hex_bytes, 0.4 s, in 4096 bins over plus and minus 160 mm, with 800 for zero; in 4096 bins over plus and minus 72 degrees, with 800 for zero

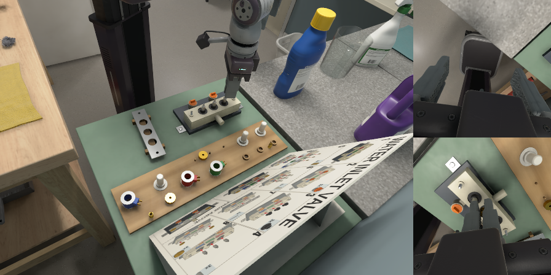R 112 432 489, 0 100 -1, 7 -1 -100, 8. L 227 350 749, 0 100 0, -49 0 -87, 94. Base. Camera 536, 9 79 60, 99 -11 0

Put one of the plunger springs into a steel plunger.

7FA78F87880080081DFFF804801802800800800000800800800
